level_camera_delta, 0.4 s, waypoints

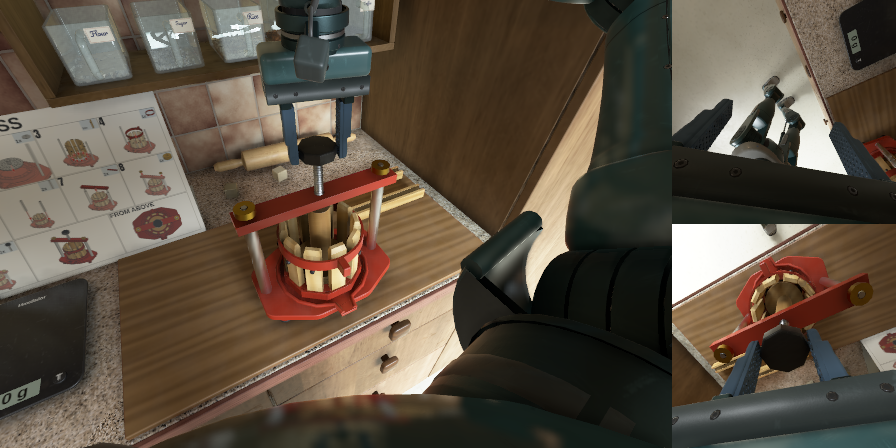R -23 212 350, -1 100 1, -96 -1 -27, 51. L -377 166 -54, 0 100 0, 20 0 98, 110. Base. Head -38 45. Camera 1410, 0 70 71, 100 0 0

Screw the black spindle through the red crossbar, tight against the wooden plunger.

R500500500500503500522 L501500501500500500500 B501500500
